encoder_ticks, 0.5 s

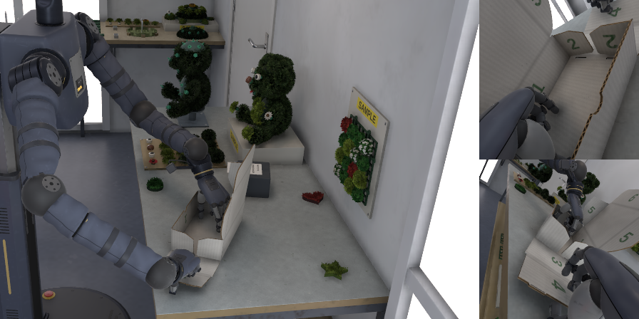R joints 27 60 -54 63 143 -64 -113, 451 -369 13, 11 36 -93, 26 89 38, 25, tips 16 19 106, 16 75 107, 6 44 74, -10 40 66, -21 39 60. L joints 35 6 -58 78 29 -56 5, 513 -93 16, 0 0 -100, -65 76 -1, 49, tips 15 -2 124, 14 -89 125, 6 -44 72, -10 -40 65, -21 -40 58. Torso joints 771. Base. Camera 543 -1702 1038, 2 89 -45, 100 1 7
2350,2736,1437,2762,3676,1320,765,25,16,19,106,16,75,107,6,44,74,-10,40,66,-21,39,60,2446,2112,1387,2936,2379,1406,2103,49,15,-2,124,14,-89,125,6,-44,72,-10,-40,65,-21,-40,58,771,0,0,2048

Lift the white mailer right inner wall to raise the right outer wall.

2348,2712,1456,2722,3701,1278,743,0,18,41,100,19,55,100,6,44,69,-10,40,62,-20,39,55,2440,2109,1381,2905,2381,1421,2093,47,15,-4,124,15,-89,126,6,-44,72,-10,-40,64,-21,-40,58,770,0,0,2048
